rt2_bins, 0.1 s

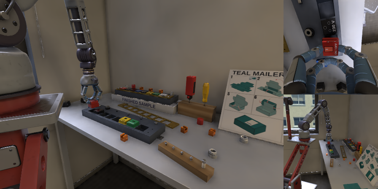R 598 -235 94, 0 0 -100, -35 94 0, 32, tips 19 -24 145, 18 24 146, -18 4 141, -18 -5 141. Camera -221 -188 324, 88 -39 -25, -41 -91 -1

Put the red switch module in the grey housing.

0 127 129 125 128 128 136 220 128 128 128 128 128 128 128 128 128 128 128 128
